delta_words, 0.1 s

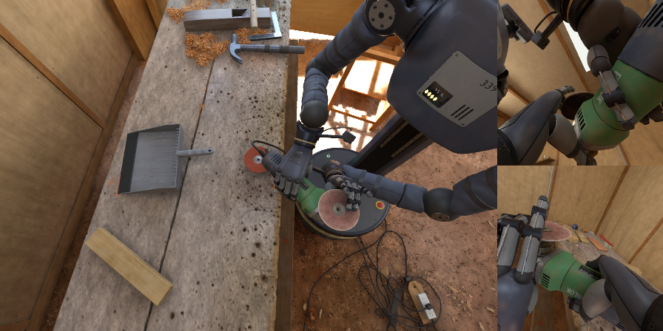R 131 666 194, 7 90 -43, -57 -31 -76, 31, tips 20 21 122, 20 71 124, 4 62 123, -12 65 121, -28 71 109. L 213 619 131, -30 -18 -94, -14 98 -14, 96, tips 9 17 120, 24 -133 108, 0 -94 126, -15 -94 122, -36 -121 88. Camera 793, -1 92 38, 100 1 0

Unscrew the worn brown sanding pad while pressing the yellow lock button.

R up 7 near 1 tipnear 1 tipright 2 close 15t501551475i501471489m501492496r500500500l501496500 L right 2 near 1 cw 7 tipleft 1t501505497i499496495m499496500r499496500l500499499
